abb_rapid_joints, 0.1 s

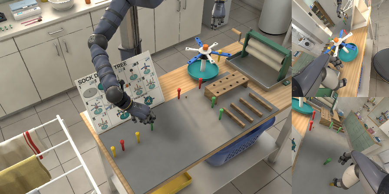R joints -27 50 40 65 93 -70 -77, 285 -653 996, -1 3 -100, 92 39 0, 52, tips 15 13 124, 24 80 125, 7 80 125, -10 40 66, -22 39 59. L joints 21 49 -38 115 74 -66 -38, 404 158 1062, 0 0 -100, -20 98 0, 35, tips 15 -22 124, 23 -72 125, 6 -72 125, -10 -40 66, -21 -39 60. Torso joints 936. Base. Camera 685 -1386 1984, -32 63 -71, 91 41 -5
T_ROB_R: MoveAbsJ [-27.4,50.4,39.8,65.1,93.3,-70.4,-76.9], vmax, fine, tool0;
T_ROB_R: g_MoveTo 51.8;
T_ROB_R: Set_thumb [14.9,13.2,124.3];
T_ROB_R: Set_index [24.3,80.0,125.0];
T_ROB_R: Set_middle [6.6,79.9,125.0];
T_ROB_R: Set_ring [-9.7,40.4,65.7];
T_ROB_R: Set_little [-21.5,39.5,59.2];
T_ROB_L: MoveAbsJ [21.0,49.5,-38.5,115.3,73.7,-66.3,-38.1], vmax, fine, tool0;
T_ROB_L: g_MoveTo 35.1;
T_ROB_L: Set_thumb [14.8,-21.7,124.2];
T_ROB_L: Set_index [23.4,-71.6,125.4];
T_ROB_L: Set_middle [5.8,-72.0,125.3];
T_ROB_L: Set_ring [-9.8,-40.0,65.8];
T_ROB_L: Set_little [-21.1,-38.8,59.7];
Set_torso [936.4];
Set_base [0.0,0.0,0.0];

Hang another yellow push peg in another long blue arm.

T_ROB_R: MoveAbsJ [-23.3,51.5,39.0,54.9,93.2,-69.4,-81.8], vmax, fine, tool0;
T_ROB_R: g_MoveTo 52.0;
T_ROB_R: Set_thumb [14.9,13.3,124.3];
T_ROB_R: Set_index [24.2,80.0,124.9];
T_ROB_R: Set_middle [6.6,80.0,125.0];
T_ROB_R: Set_ring [-9.7,40.5,65.7];
T_ROB_R: Set_little [-20.8,39.5,59.4];
T_ROB_L: MoveAbsJ [21.0,49.5,-38.4,115.2,73.7,-66.3,-38.2], vmax, fine, tool0;
T_ROB_L: Set_thumb [14.5,-21.4,124.2];
T_ROB_L: Set_index [23.4,-71.8,125.4];
T_ROB_L: Set_ring [-9.8,-40.0,65.6];
T_ROB_L: Set_little [-20.9,-38.7,59.8];
